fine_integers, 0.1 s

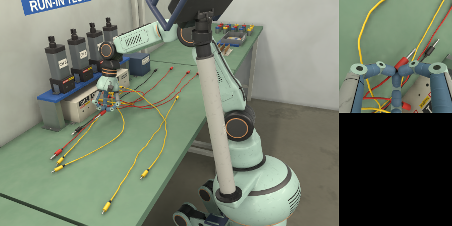R 473 244 63, -2 30 -95, 90 42 11, 6, tips 0 -9 132, 12 7 128, -6 6 132. Base. Camera -434 888 631, 57 -67 -48, -77 -64 -3
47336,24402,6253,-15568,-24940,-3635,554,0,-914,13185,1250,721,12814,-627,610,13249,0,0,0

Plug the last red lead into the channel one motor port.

47155,24237,6533,-19076,-23489,-2841,0,0,90,12536,595,318,12507,674,-385,12150,13,1,0
